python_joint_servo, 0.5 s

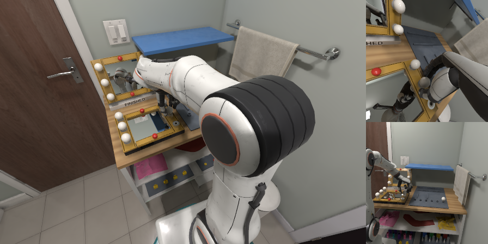R joints -10 2 109 -56 64 58, 604 -3 86, -2 0 -100, 68 -73 -1, 49, tips 22 31 176, 33 101 178, 9 101 178, -14 57 93, -30 55 84. Torso joints 335. Base. Head -20 45. Camera 17 129 584, 67 -24 -71, -34 -94 0
arm.servo_j([-0.179, 0.034, 1.897, -0.969, 1.123, 1.010])
arm.gripper.move(0.049)
arm.move_thumb(0.022, 0.031, 0.176)
arm.move_index(0.033, 0.101, 0.178)
arm.move_middle(0.009, 0.101, 0.178)
arm.move_ring(-0.014, 0.057, 0.093)
arm.move_little(-0.030, 0.055, 0.084)
torso.move(0.335)
base.move(0.000, 0.000, 0.000)
head.move(-0.342, 0.784)

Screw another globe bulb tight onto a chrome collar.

arm.servo_j([-0.021, -0.071, 2.010, -0.460, 0.695, 0.265])
arm.move_thumb(0.021, 0.031, 0.177)
arm.move_ring(-0.014, 0.057, 0.094)
head.move(-0.341, 0.784)
